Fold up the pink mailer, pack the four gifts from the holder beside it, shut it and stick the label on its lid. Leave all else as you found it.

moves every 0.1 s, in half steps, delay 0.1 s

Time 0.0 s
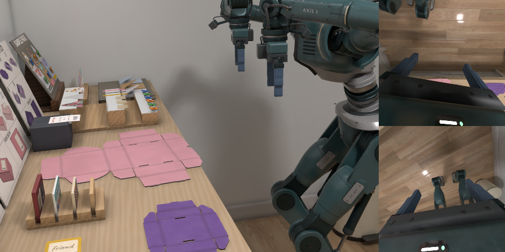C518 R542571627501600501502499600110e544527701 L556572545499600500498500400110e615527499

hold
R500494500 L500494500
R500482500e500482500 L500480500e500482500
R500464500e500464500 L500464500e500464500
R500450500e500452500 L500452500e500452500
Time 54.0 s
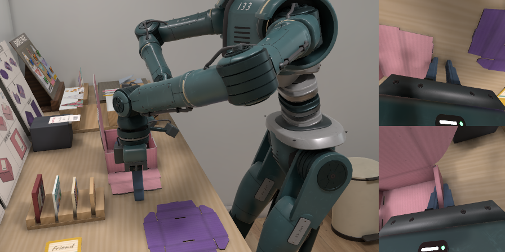C518 R446610560432572487481500598009e469541635 L469613480499600500511500401020e524538434

hold
L493506504
L488502507
L486502510
L490502512499498504500
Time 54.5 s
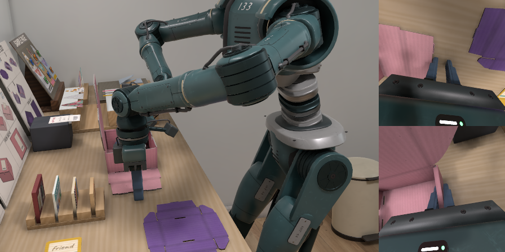C518 R446610560432572487481500598009e469541635 L468613481500600500511500401020e523538434

L493500508498498520500
L493500508497500539500
L493498508495500557500
L493498508494500567500
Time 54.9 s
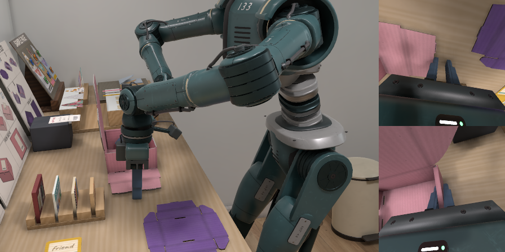C518 R446610561432572487481500598009e469541635 L467612481487599497512499401019e526538433

L497496510495494563500
L499496510498478541500
L500486513502468521500
R502514501 L499460518509478505500
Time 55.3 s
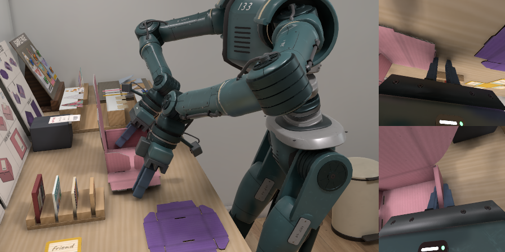C518 R446610561432572487481500598009e469541635 L467611482449586489519499402019e536542429

L494438527520494498500
L491432535526504496500
L488438540531506495511
L485446543531506495500
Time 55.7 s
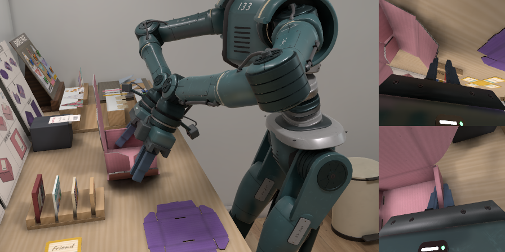C518 R446610561432572488482500598009e469541635 L467601485450586493528509404019e536539429

L479454548526506496500
L474464559520506496500e463486512
L476476558514506496500e455494518
L487488536e471500512
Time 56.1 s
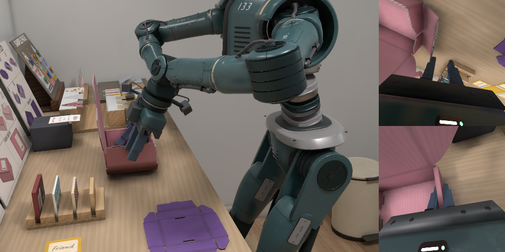C518 R446610561432572488482500598009e469541635 L463591495453587512524525406030e534536429

L496498511e491498503
Le498496501
hold
hold
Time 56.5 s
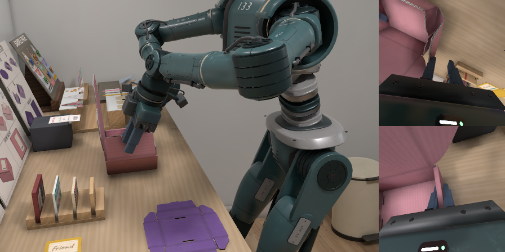C518 R446610561432572488482500598009e469541635 L462590500454588515523528407030e530535431

L487504521501504502512
L476506543505506506518
L471512554509502511500
L474518551511496518500
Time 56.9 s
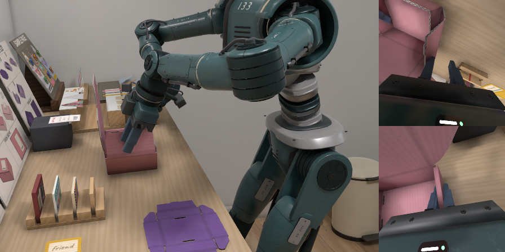C518 R446610561432572488482500598009e469541635 L460590504453587517520529407039e527536432

L477524547509492524500
L480526544504492526500
L479526540492492525500
L480528538479492521500
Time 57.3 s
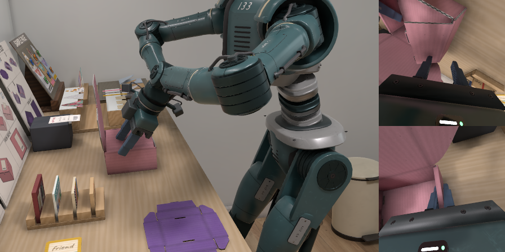C518 R446610561432572488482500598009e469541635 L455594514439577520519538409047e521544436

L484534526469492518500
L486538510464494514500
L492536500465496506500
L497530495469498499496
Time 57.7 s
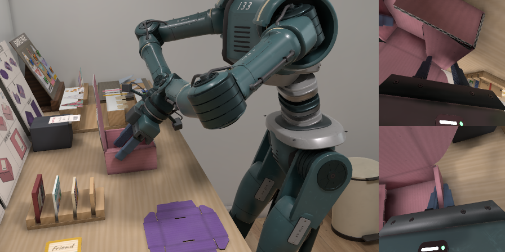C518 R446610561432572488482500598009e469541635 L452601519429570502519523405048e511552447

L500524492472500496500
L501520490476500495492
L502514488485500495500
L502508486494500498488
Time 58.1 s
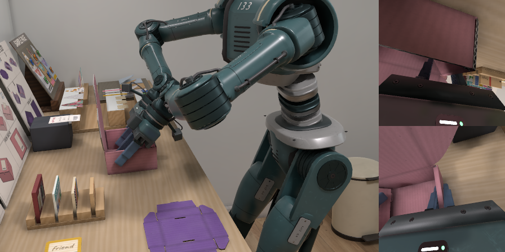C518 R446610561432572487482500598009e469541635 L452606518430570488520503402036e506553453

L503504484
L502502486500498500485
L499498489
L499498489498498499490
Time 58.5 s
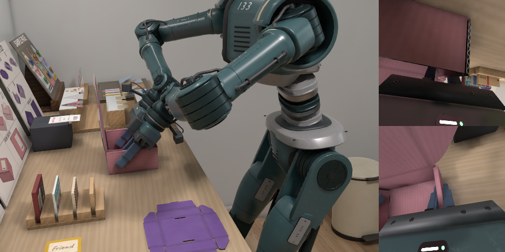C518 R446610560432572486481500598009e469541635 L452606516430570487520501402023e506553452

L499500491496500499490
L498504493496500499491
L497514497
L499526498
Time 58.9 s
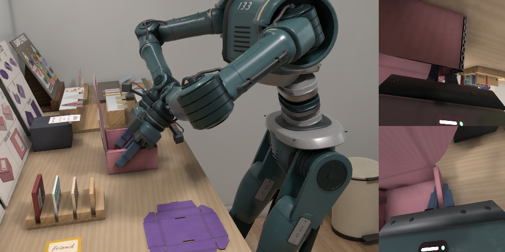C518 R446610560432572487481500598009e469541635 L452606515430570487520501402013e507553451

L499536498e493502508
L499540498499500496495e489494509
L499534498499500496500
hold
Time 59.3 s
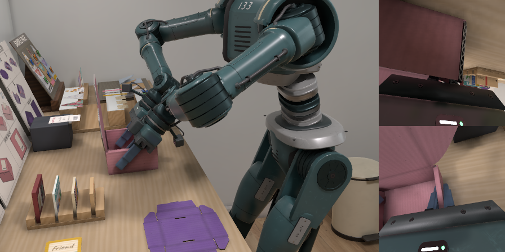C518 R446610560432572487481500598009e469541635 L452608515429569486520500402012e506552452

hold
hold
L499512498501500498490
L499498498
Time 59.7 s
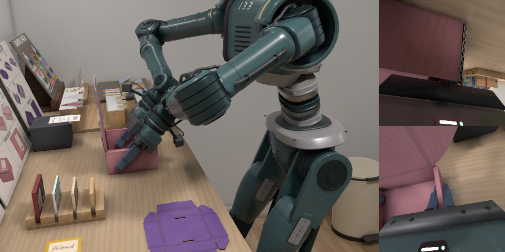C518 R446610560432572487481500598009e469541635 L452608515430570486521501402010e506551452

L498490499499502498495
L498486501498500499495
hold
L498496501502500501497
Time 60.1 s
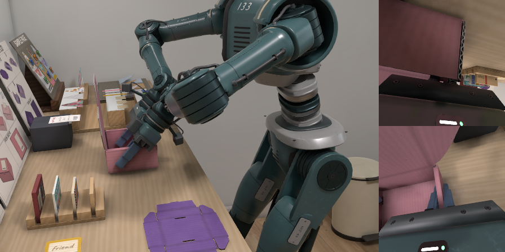C518 R446610560432572486481500598009e469541635 L452607515431571485520499402009e505550452

L498508501
L498520499
L498530499
L500532500502500501507e498506506
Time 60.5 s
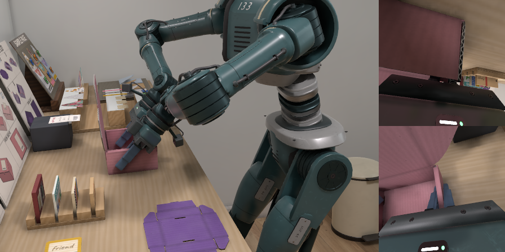C518 R446610560432572487481500598009e469541635 L452608515430570486520500402009e506551452

L500534500
hold
hold
hold
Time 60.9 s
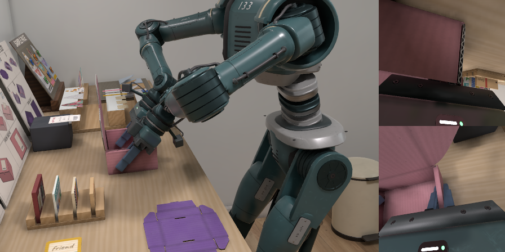C518 R446610560432572487481500598009e469541635 L452609515431571486520500402010e505550452

hold
R499502502499500504513 L498522499
R503488503500500500500 L498516499499500502500
R515460507505498476500
R527434508509496450500e503438532
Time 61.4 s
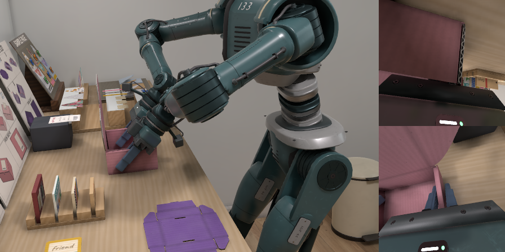C518 R447609561432573487481500598022e469540636 L452609515431571486520500402009e505550452

R529422513499494429500e520470565
R525424522481492417478e538520587
R498450535464488426500e552540597
R468482544452486446500e558540591
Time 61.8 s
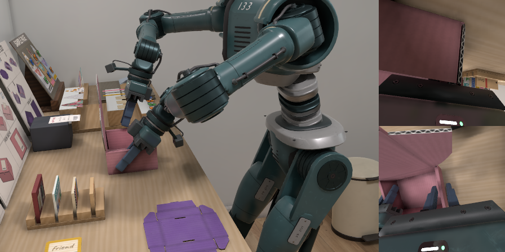C518 R452595564472595484480511597020e472535647 L452609515431571486520500402009e505550452

R449502549448488459500
R441504549447490463500
R427506526464492474500
R410510493483496488500
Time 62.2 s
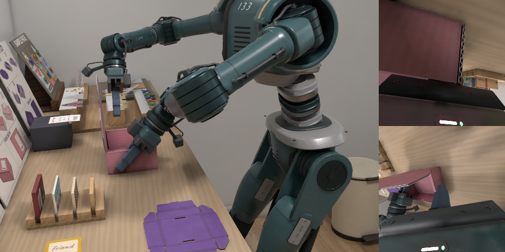C518 R444592573507586450482550585000e483543663 L452609515431571486520500402009e505550452

R432512450
R468516426
R513512450
R545506495
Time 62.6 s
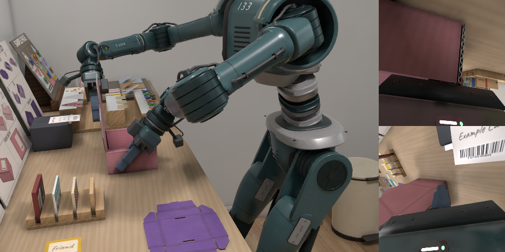C518 R431595566513581443484558580000e476546651 L452609515431571486520500402009e505550452

R557502518496504505500
R556500509491508510500
R549490490485514516500
R546478474479520521500
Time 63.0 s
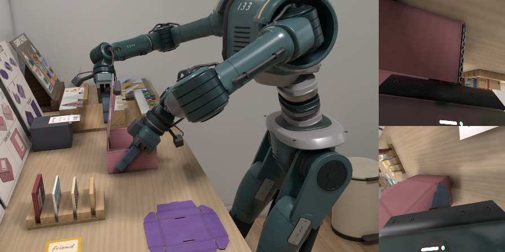C518 R441595567507581441484559579000e481547659 L452609516431571489518501402010e505550451

R535472461482522524500
R522472448489520524500
R500476444497518524500e480496477
R482482444503516524500
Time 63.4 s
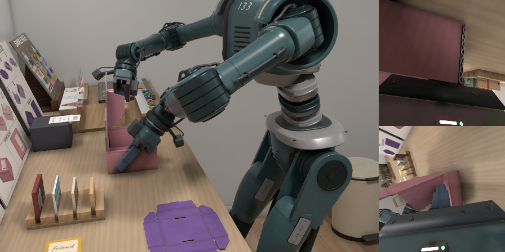C518 R448591560484573434485565575000e486547665 L452609515431571488518502402010e506550451

R465488450504514520500
R458496458506508514500
R464500474504504507500
R477502485 L499514502
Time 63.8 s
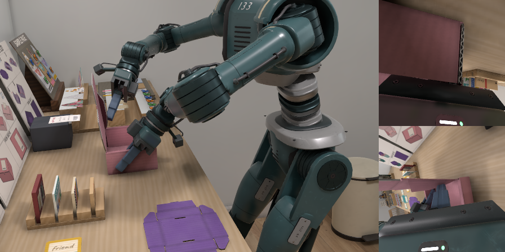C518 R442589551468572439484560579000e480548657 L452609515431571486521501402010e505550452

R487504496
R496502499
R531502516496494493500
R570504538491486481500 L500514500499502504513
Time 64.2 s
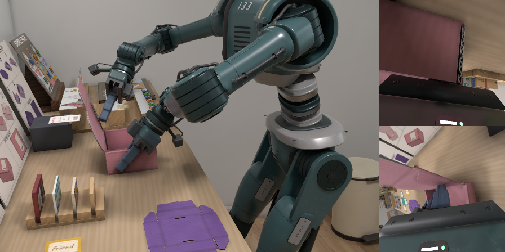C518 R440589549467572439484559579000e479548655 L452609515432572486521500402009e505550452

R578502566488478471500 L500506500
R560494583489476467500 L502492501499502502500
R532486585502478471500 L518466503504500480500
R517482581522480477500 L540436506510500453500
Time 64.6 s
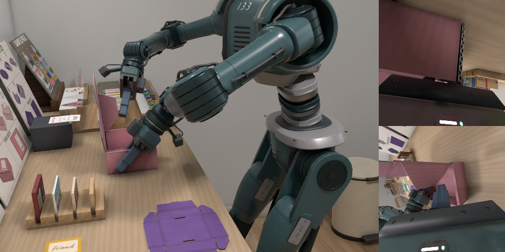C518 R453588561488572431485567573000e489545668 L452608515432572486520500402022e505549452

R508480576532480483500 L548422500526502435500e522450463
R504480575536482484500 L542424492544506430503e551494451
R504486556529488488500 L530430463551490442500e567510445
R502494528514494494500 L521438425541462460500e574498443
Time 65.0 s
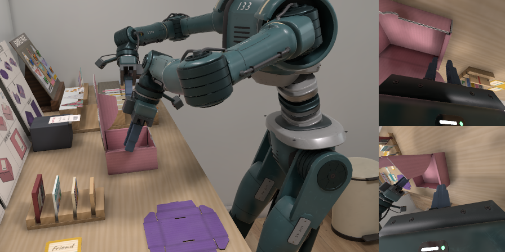C518 R456584577507584445483555582000e491539672 L460594515465594502520509403023e509542445

L503452401528440471500
R500500500 L484464395523434473500
L454482404522434475500
R498500499 L427500417522434475500
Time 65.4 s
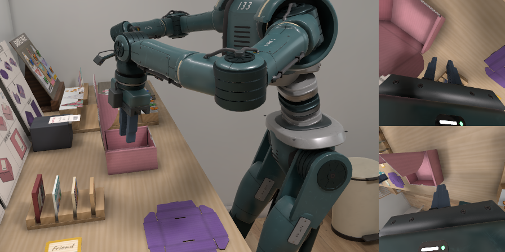C518 R456584581510586451483550585000e490537671 L462583497484597518556523421025e523540435

L409514428520434475500
L403518433520434475500
L403516433520436477500
L405516435520436477500
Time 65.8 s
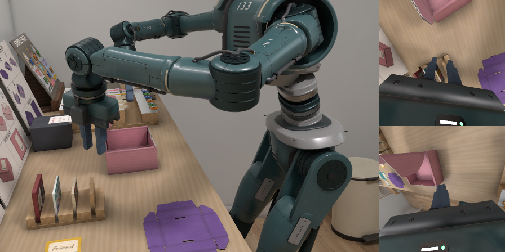C518 R456584581510587451483550585000e490537671 L445585481492596528590519460025e518541438

L415514443517444480500
L430512456513454485500
L444508464510464488500
L449506468509468490500
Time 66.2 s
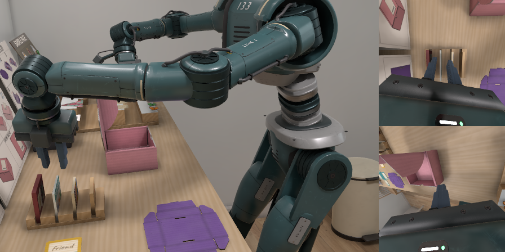C518 R456584581510587451483550585000e490537671 L427587469493592538600507501025e506541448

L460504475507474492500
L481504488
hold
hold
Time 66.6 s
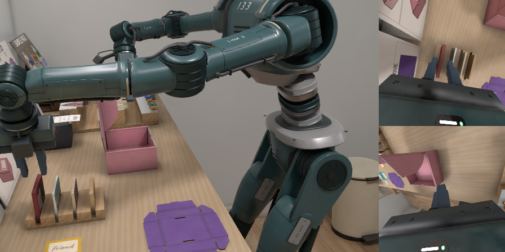C518 R456584581510587451483550585000e490537671 L420588464492590542598500519025e497539458

L500520500
L499538502
L501546502
L500540500500500500482
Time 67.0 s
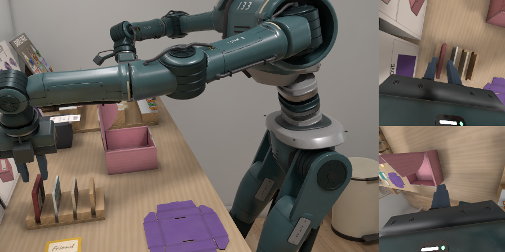C518 R456584581510587451483550585000e490537671 L420593464492591542598500518025e497541458

L501526498
hold
hold
hold
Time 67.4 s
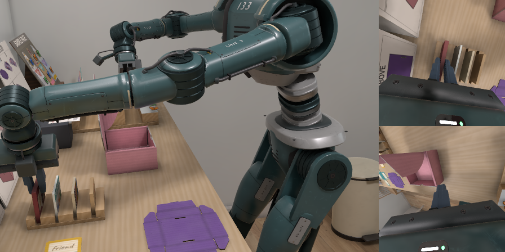C518 R456584581510587451483550585000e490537671 L420598464492591542598500518009e497542460

hold
L500496500
L500478500
L502454501
L506422502
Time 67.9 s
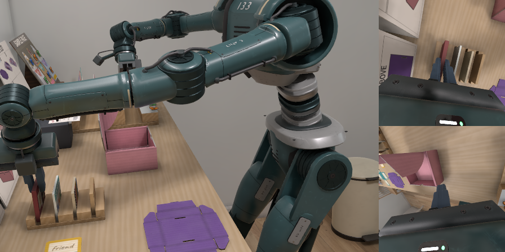C518 R456584581510587451483550585000e490537671 L420596464492591542598500518008e497542459

L513406504500498500500
L532430518505486497500
L553474533512474493500
L563500540516466490500
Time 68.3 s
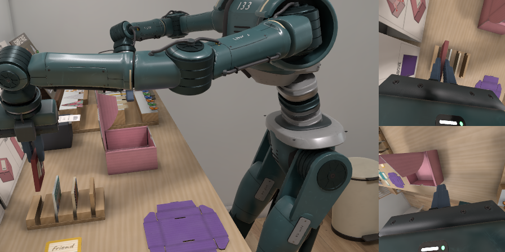C518 R456584581510586451483550585000e490537671 L423580466491590542598500522008e502537451

L569500546518460489500
L585498557521452487500
L598498563524448484500
L605498568526442483500
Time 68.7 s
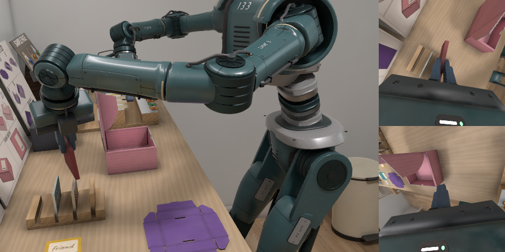C518 R456584581510586451483550585000e490537671 L438579475484586549587489548008e520543437

L603498573526440483500
L597500580526440483500e594482466
L579502591526440483500e565480478
L549506607526442483500e518498495
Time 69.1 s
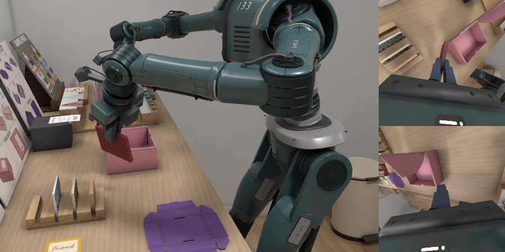C518 R456584581510587451483550585000e490538671 L459579490472580554558470576008e541542428

L517508616526444485500
L492510621526444485500e435546528
L478512621524442484500e412572548
L469512622524440482500
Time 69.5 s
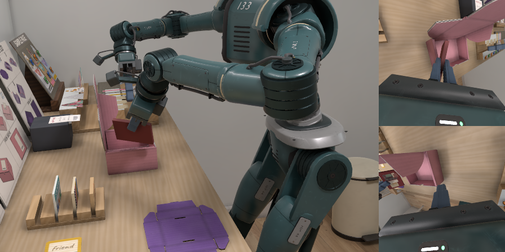C518 R456584581510587451483550585000e490538671 L464581513458574553520451585008e538545429

L470510610524444484500
L482504566515464492500
L494502521
L498500499
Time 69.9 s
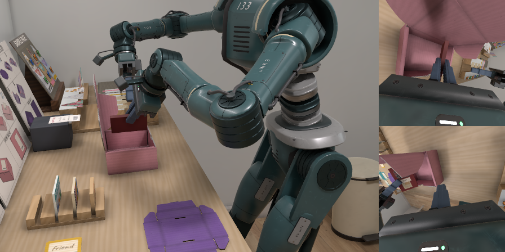C518 R456584581510587451483550585000e490537671 L459583534447571546485439578008e520559443

hold
L497506503
L492532520
L484560539
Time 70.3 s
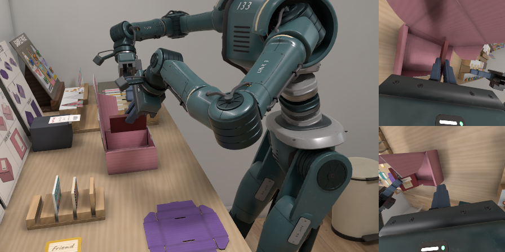C518 R456584581510587451483550585000e490537671 L458583535447571546484438577008e520560444

L480570550e479542542
L480564546e481536540
L485548535e486528531
L493532523500500500522
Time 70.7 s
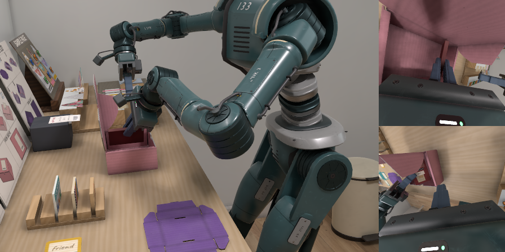C518 R456584581510587451483550585000e490538671 L455596543447571546484439577008e516568451

L496516511
L499504504
hold
hold
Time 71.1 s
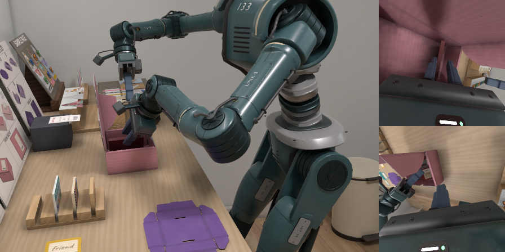C518 R456583581510587451483550585000e490538671 L453601547447571546484439577029e515570455

hold
L499502496
L496508484492500498500
L494516471482500497500
L498520466472500496500
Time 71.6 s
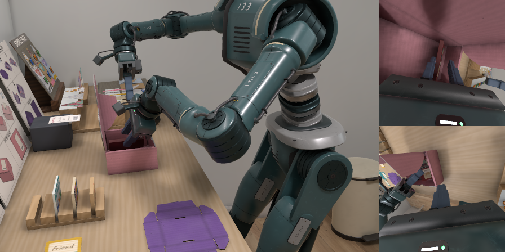C518 R456584581510587451483550585000e490538671 L453601545447572545484440578030e515570454

L507508464468504494496
L518458468473522500500
L528414463479542506500
L531410438484554510500
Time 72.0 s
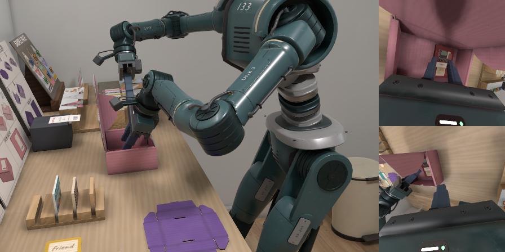C518 R456584581510587451483550585000e490538671 L454600538451581532488457590026e512565453

L531434411487556509500e561418416
L526460393487554509500
L526474382486554510500
L522484381486554510500
